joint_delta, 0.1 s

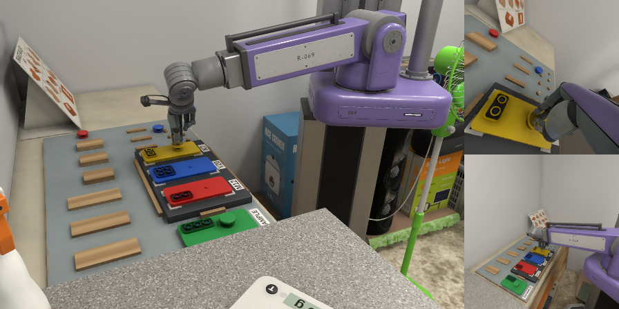R joints 69 81 20 -37 -87 101, 127 -503 75, 0 0 -100, -97 -25 0, 3, tips 16 39 121, 24 58 122, 6 58 122, -9 32 78, -18 32 70. Torso joints 696. Base. Camera 1094 -257 526, -89 -8 -45, -9 100 0

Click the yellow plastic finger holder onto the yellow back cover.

R505506504500499490511t499491501i500505501m500505500r500500500l500500501 B500500500
